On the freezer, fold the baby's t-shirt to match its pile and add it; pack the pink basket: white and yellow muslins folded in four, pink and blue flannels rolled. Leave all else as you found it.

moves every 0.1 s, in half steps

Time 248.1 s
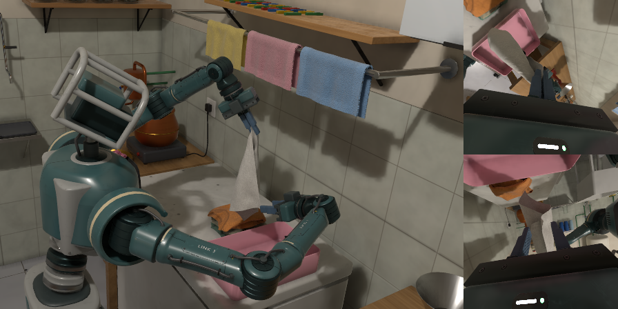C522 R540667562440539570424500435040e528657465 L528619584556582487580443481002e448616629

R485504519
R482506522
R481512523500500500496
R478514526
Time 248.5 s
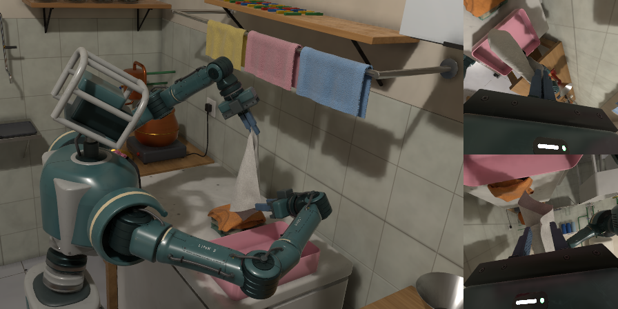C522 R536669566441541570423500436036e528657466 L528619584556582487580443481002e448616629

R481514526
R489510517
hold
hold
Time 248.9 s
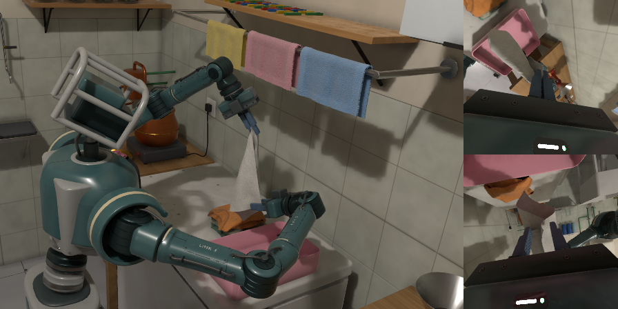C522 R533671570441541570423500436036e528658468 L528619584556582487580443481002e448616629

hold
R497500500500500500491
R494500501500500500482
R494500501
R494502501
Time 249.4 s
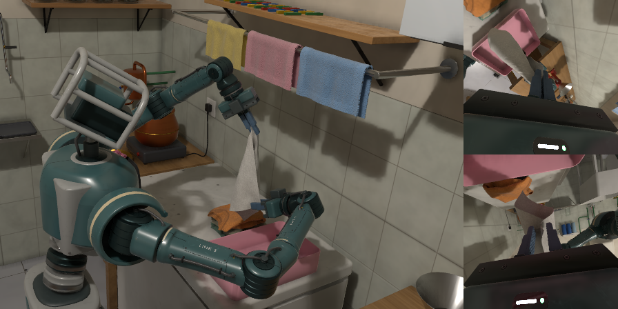C522 R533671570441541570423500436023e528658467 L528619584556582487580443481002e448616629

hold
R498500499
R500498500500500500494
hold
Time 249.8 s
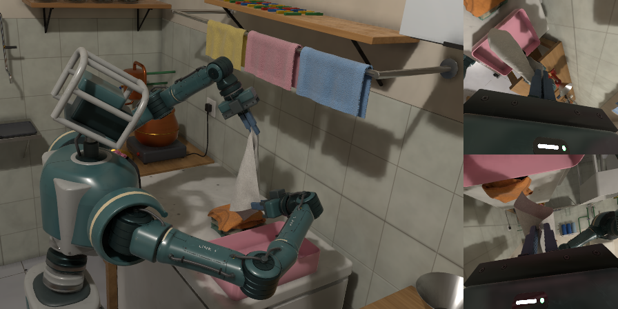C522 R532671570441541570423500436012e528658467 L528619584556582487580443481002e448616629

R500500500500500500496
hold
R500500500500500500495
R500500500
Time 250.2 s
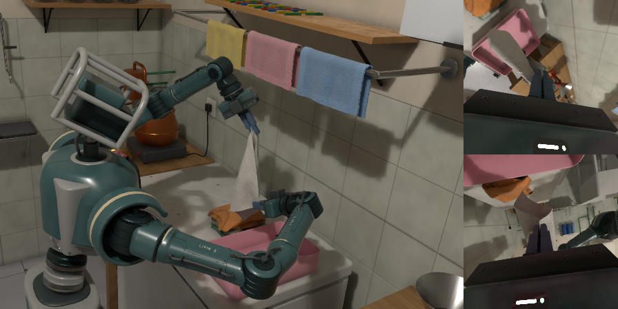C522 R532671570441541570423500436002e528658467 L528619584556582487580443481002e448616629

hold
hold
hold
hold
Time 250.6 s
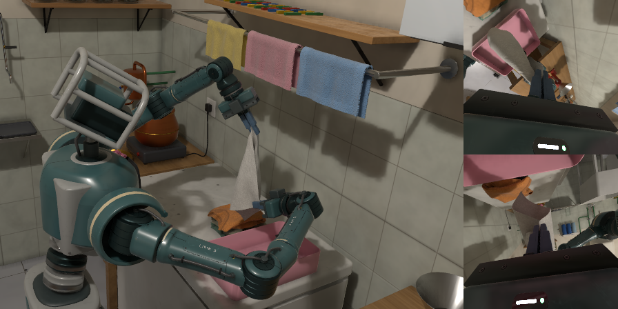C522 R532671570441541570423500436002e528658467 L528619584556582487580443481002e448616629

hold
hold
hold
hold
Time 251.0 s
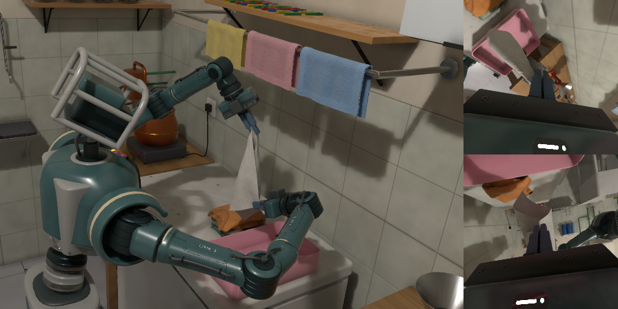C522 R532671570441541570423500436002e528658467 L528619584556582487580443481002e448616629

hold
hold
hold
B500497500
B500490500
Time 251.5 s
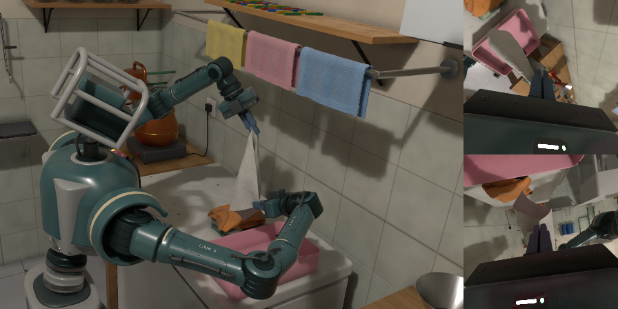C522 R532671570441541570423500436002e528658467 L528619584556582487580443481002e448616629

B500481500
B500475500
B500471500
B500470500
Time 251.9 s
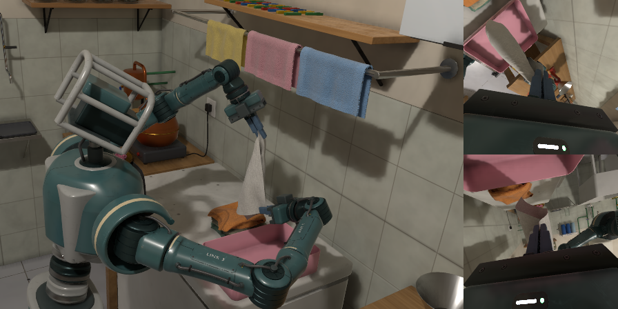C522 R537671561441541570423500436002e534658458 L533619575556582487580443481002e454616620

B500472500
B500477500
B500484500
B500492500
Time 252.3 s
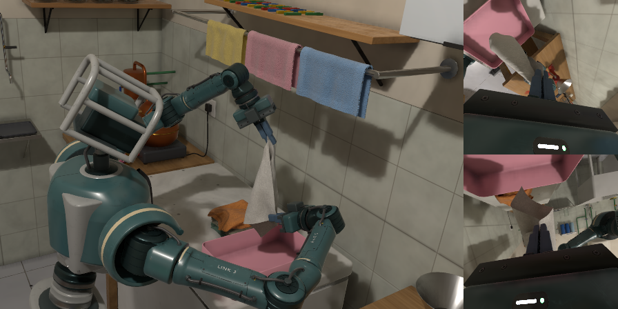C522 R543671552441541570423500436002e539658449 L539619566556582487580443481002e459616612

hold
hold
L499500502
hold
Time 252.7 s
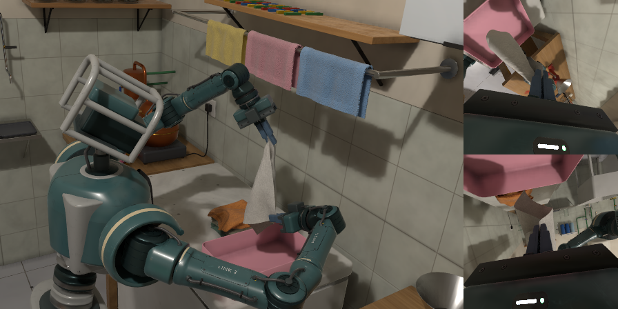C522 R543671552441541570423500436002e539658449 L539619566556582487580443481002e459616611

hold
hold
hold
hold
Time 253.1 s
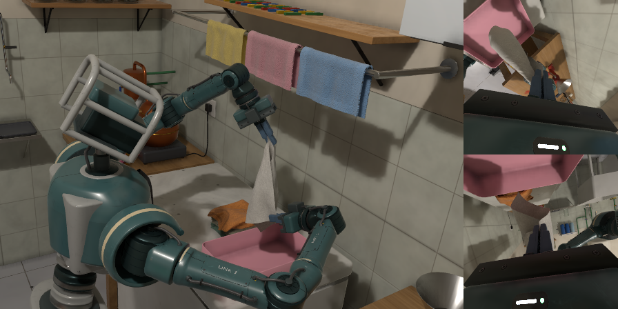C522 R543671552441541570423500436002e539658449 L539619566556582487580443481002e459616611

hold
hold
hold
hold
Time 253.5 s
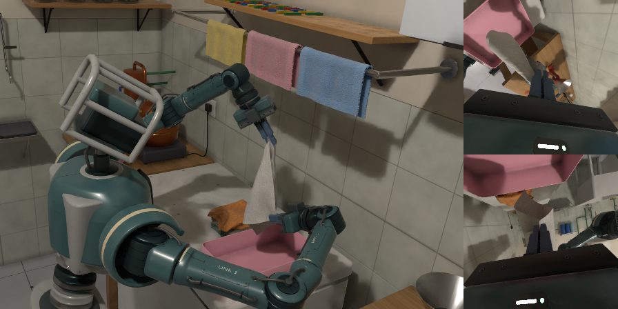C522 R543671552441541570423500436002e539658449 L539619566556582487580443481002e459616611

hold
hold
hold
hold
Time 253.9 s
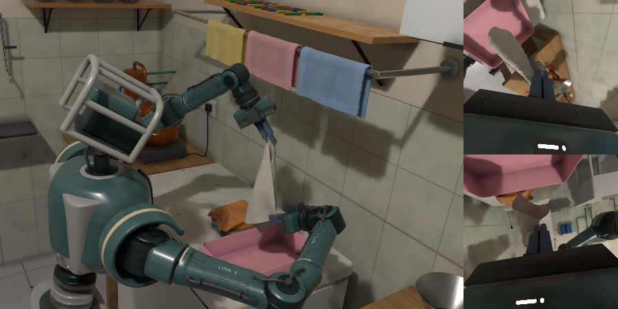C522 R543671552441541570423500436002e539658449 L539619566556582487580443481002e459616611

hold
hold
hold
hold
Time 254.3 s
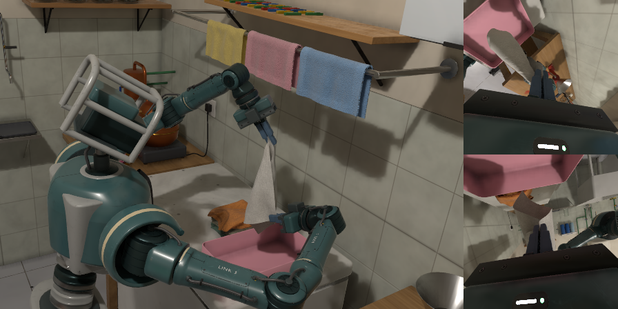C522 R543671552441541570423500436002e539658449 L539619566556582487580443481002e459616611

hold
hold
R509496505499498492500 L495506496497490503500
R519492508500494484500 L489510491495480506500
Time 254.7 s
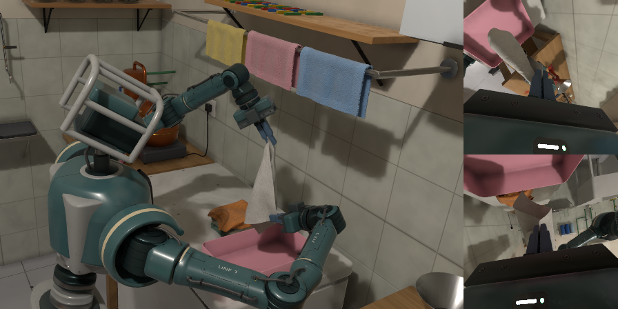C522 R544671552442542570424502435002e540658450 L539619566556582488581443484002e459616611

R522490511500492482500 L488512490494476508500
R522490511499494479500 L486512491492476509500
R522490511499494479500 L486512491494476511500
R524488509501494480500 L488512490495476509500
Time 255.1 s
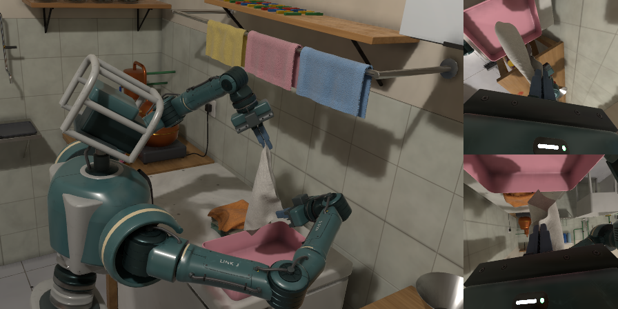C522 R549669555445551566428512431002e541654455 L536622564552585494585448502002e460615610

R521490509501494480500 L489514488494476508500
R519492508499494479500 L489514488492476509500
R518492510499492479500 L489514491492476509500
R520492511500492482500 L489512491492476509500
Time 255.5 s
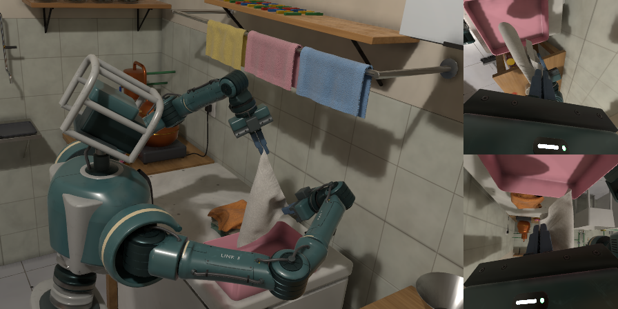C522 R553667557450559563435523428002e542651460 L534625561547588498586454521002e461614608

R518490510500494482500 L489512491494476508500
R516492508499494479500 L490514490494476508500
R516492508501494480500 L490514490494476508500
R515494510500492482500 L491514492494476508500
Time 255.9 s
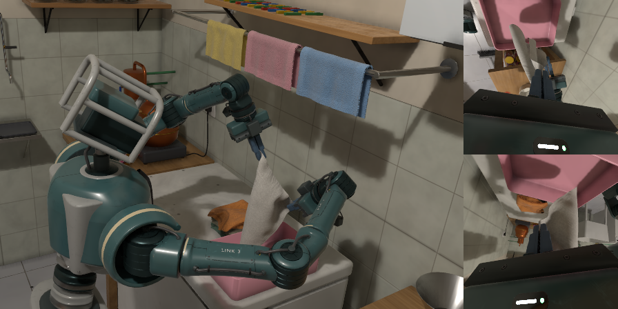C522 R557665559457566561443532425002e542647464 L531628559542591502583461539002e462614606

R514492509500492482500 L492514491493476505500e501494493
R512492507498492480500 L490514490493476505500
R512494507498490480500 L490512490495476503500
R512494507500490482500 L493514489495474506500
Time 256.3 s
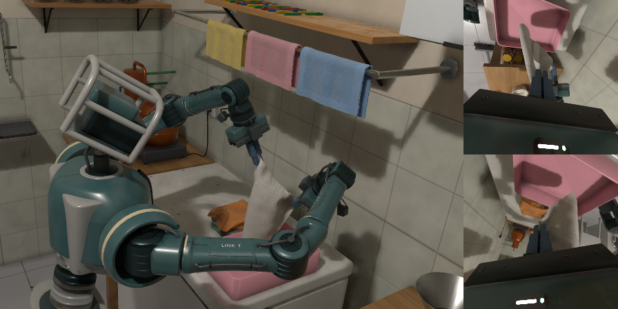C522 R560663560463573558453539421002e542644468 L529631557538592505576466555002e463613604

R512494507498490483500 L495516491495474506500
R513492506497490482500 L495514491493476505500e498488493
R511492509498490480500 L492514491493476505500e492480494
R509494508500490482500 L492514491495474503500e496486492
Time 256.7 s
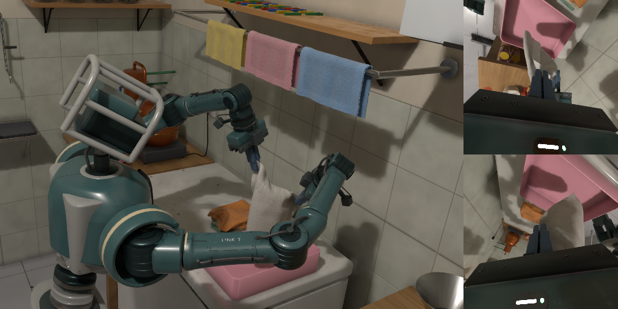C522 R563662562469578554465543417002e542641472 L528634555533594508565471570002e463611602

R509494508498490483500 L493514489495474503500
R509494508497490482500 L495514491493474505500
R509494508497490482500 L495514491493476505500
R509494508500490482500 L495516491495476506500
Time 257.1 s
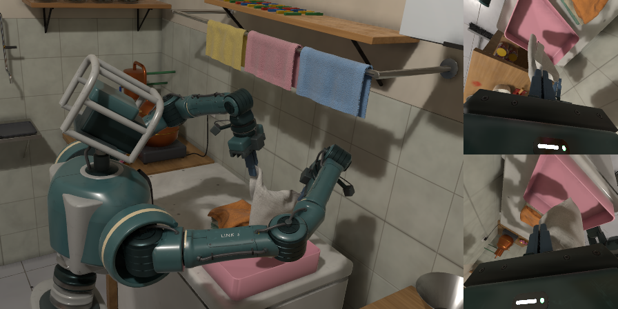C522 R565660564476583550478545414002e542638475 L527638553528595509551477583002e464611600

R509494505500490482500 L495516491495476506500
R509494505498490480500 L495516491493474505500
R508494506497490482500 L495514491495474503500
R506496508497490482500 L495516491495474503500
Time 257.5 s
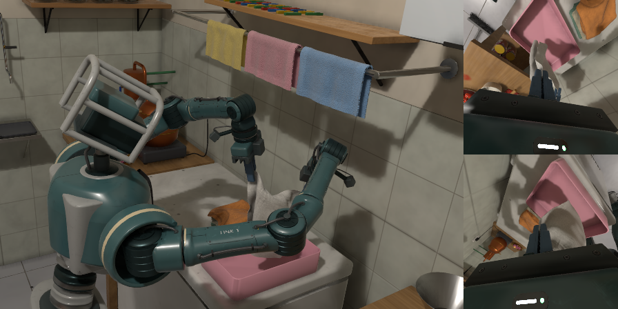C522 R567659565484587547491547412002e541635477 L526641551523597510535482592002e466612598

R508498506498490483500 L498516490495476506500
R508496506498490483500 L498516490498476506500e499488486
R508496506498490483500 L496516492499474504500e494478485
R506498505498490480500 L495514491499474504500e499486486
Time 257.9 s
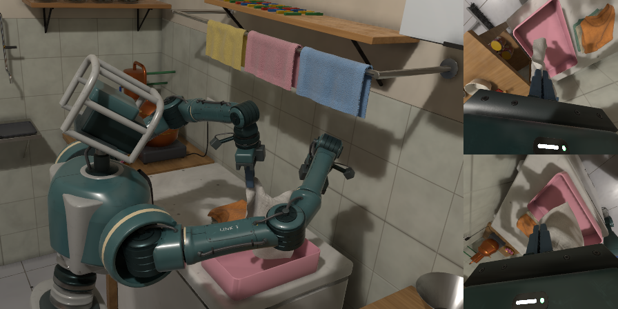C522 R568658566492589545504546411002e541633479 L525645549517598512517485597002e466610595

R508500506497488482500 L498514490498474506500
R509500505496488483500 L498516490498474506500
R508500506493488486500 L498518490499474504500
R505498507492486488500 L498518490499474504500
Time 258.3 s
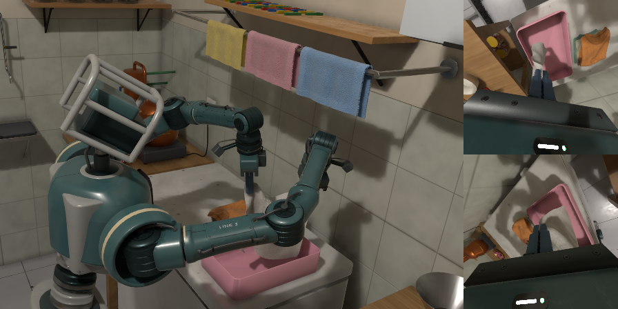C522 R570658568499591542517541410002e540632481 L524648546511599513498487599002e468610592

R506500505490484490500 L496516492499476504500
R506502505490484490500 L498516490499474504500
R505500507490486490500 L499516492499474504500
R503500505490486487500 L499516492499474504500
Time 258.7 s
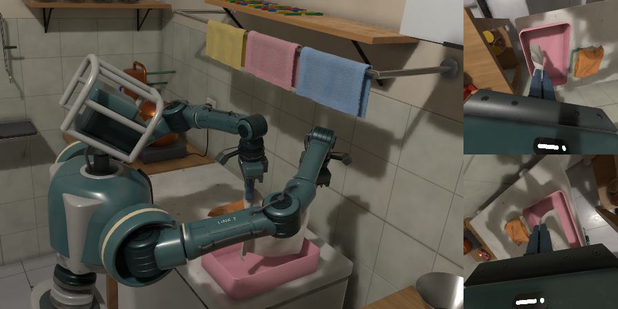C522 R571658569502594535531533411002e538630486 L524652544505599514479487597002e469612589

R505500507490486487500 L498518490498474506500
R506500505490486490500 L499518489499474507500
R505502504490486490500 L500518490501476506500
R503504505489484488500 L500518490499476504500e505502488
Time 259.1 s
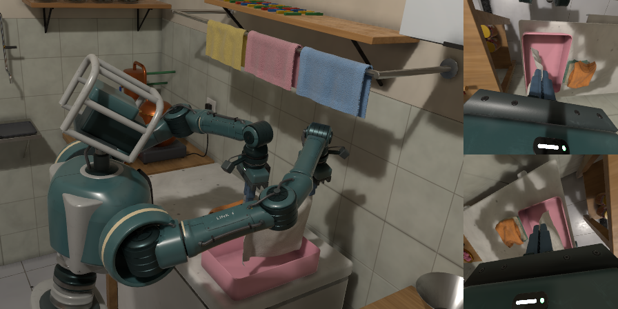C522 R572659570508596529543523412002e537628490 L524656542497599514462486591002e472614586

R503502505490484490500 L499518492499474504500
R503502505490486490500 L501516493499476504500
L499510494499486502500
L500502497500494500500
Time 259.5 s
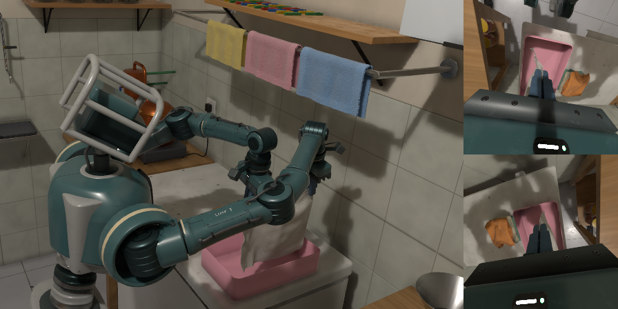C522 R573659571512597523552514416002e535627494 L524659541493599512448486584002e473615584

R500498500 L500498500500498500500
L500500500
hold
hold
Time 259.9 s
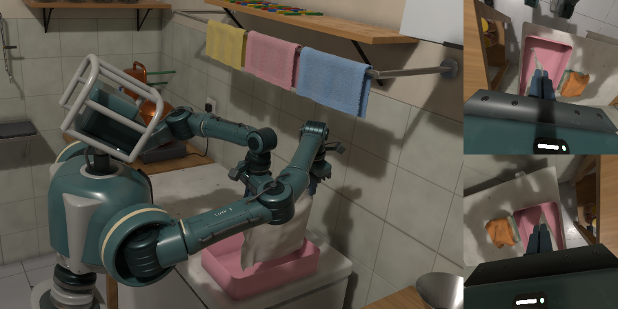C522 R573659571512597523552514416002e535627494 L524659541493599512448486584002e473615584

hold
hold
hold
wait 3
R508516496502498501500 L502516494503500503500
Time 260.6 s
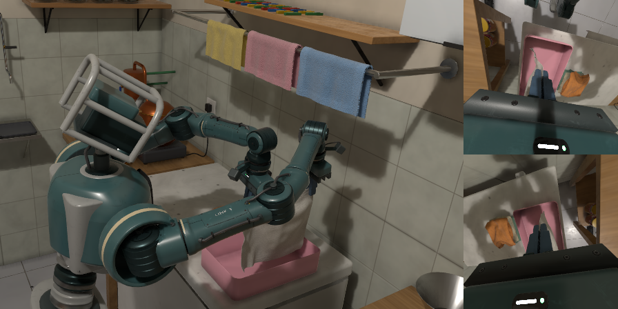C522 R573659571512596524552514416002e535627494 L524659541492599512448486584002e473615584

R516532493505498504500 L503532487505500504500
R515538494506498505500 L503538487507500504500
R504536501506500505500 L501536496507500504500
R493530512505500504500 L492532509506500502500
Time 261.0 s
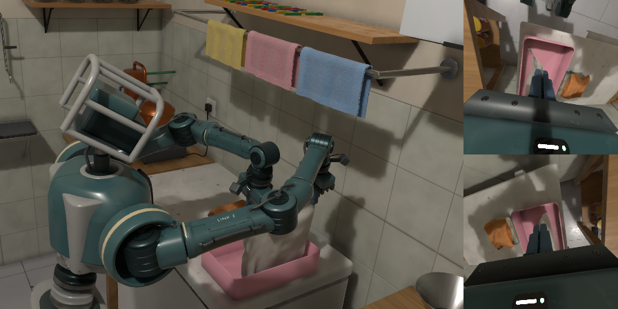C522 R575667571508596528552520417002e537631491 L524667539489598517448480583002e475618581

R487528523505500504500 L486528520503500503500
R484526529 L483524527503500503500
R483526527503500503500 L484526529503500503500
R484524526 L483526527503500503500
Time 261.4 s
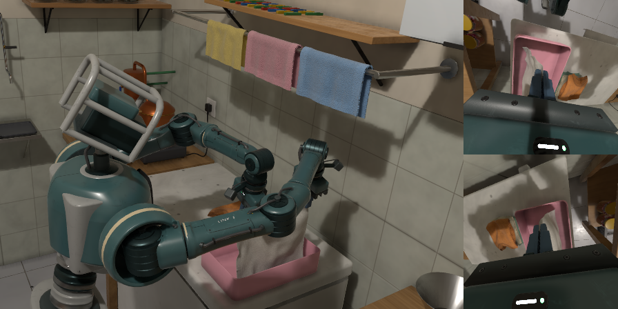C522 R572673576506595530551523417002e537635493 L520673545488597519449477583002e474620587

R484524526 L484524526e491500526
R483524527502498501500 L484522526
R484524526 L483520527502500501500
R484524526 L483522527
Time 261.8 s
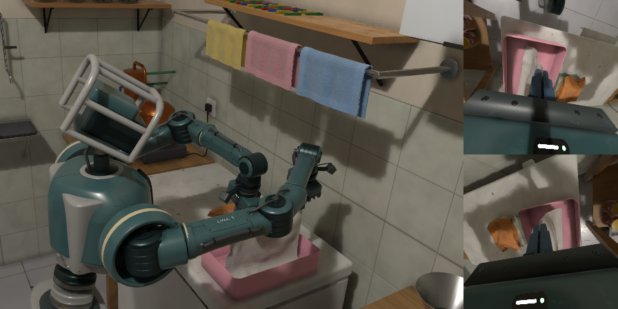C522 R568678582505595531552524418002e536637497 L517678550487597520449476583002e472621593

R484524526 L486524527
R484524526 L484526526
R484524526 L484526526
R485524524 L485524524
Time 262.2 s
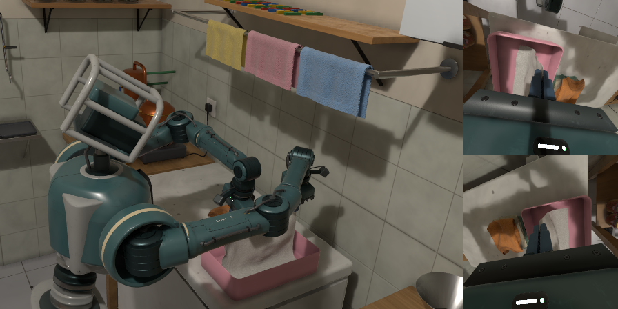C522 R565683587505595531552524418002e535640501 L514683555487597520449476583002e470623599

R484526526 L485524524
R485528524 L485526524
R485528524 L485528524
R487526523 L485528524
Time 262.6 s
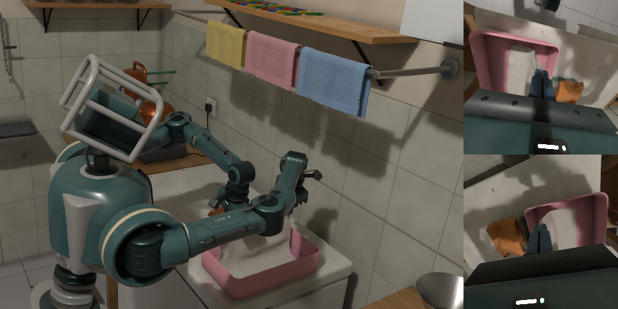C522 R561690593505595531552524418002e533643506 L510690561487597520449476583002e468626605

R484526523 L485526524
R484528523 L487526523e487506523
R485528524500500497500 L487528523498500499500e487506523
R488528521 L487528523e485508524
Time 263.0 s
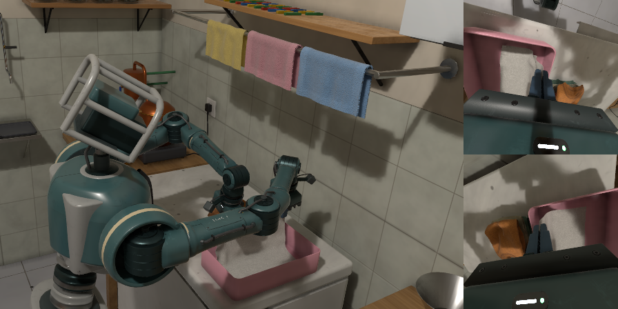C522 R558695598506595531552523418002e530645510 L507695566487597520449477583002e465628610

R488528521498500499500 L486528520
R493518512 L493518512
hold
hold
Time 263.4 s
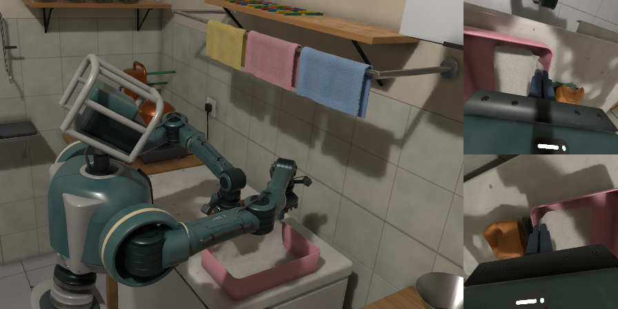C522 R557699600506595530552522417002e528647513 L506699569488597519449477583002e464629613

hold
hold
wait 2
R505510494499500502500 L502510494
R509520486497500503500 L506520489503498500500
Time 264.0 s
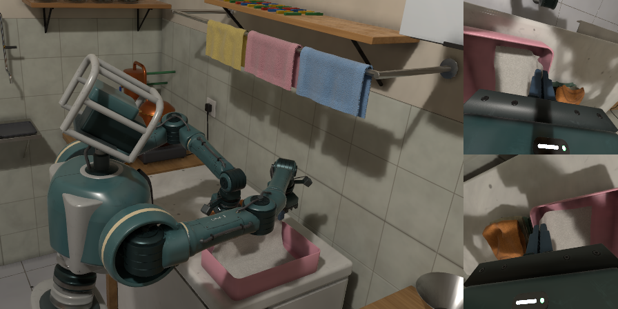C522 R557699600506595530552522417002e528648513 L506700568488597519449477583002e464630612

R511524483 L507522488
R511522483499500504500 L507522488
R510522485 L507522488502500501500
R510522485497498503500 L506524487503500503500
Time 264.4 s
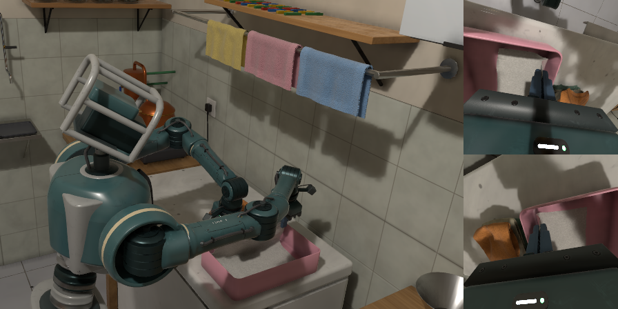C522 R559704596503596529551523417002e530650511 L507705565487597521449475582002e467633609

R510522485 L507522488
R510522485497500500500 L507522488503500500500
R511524483497500500500 L509522486
R511522483 L509520486502498501500
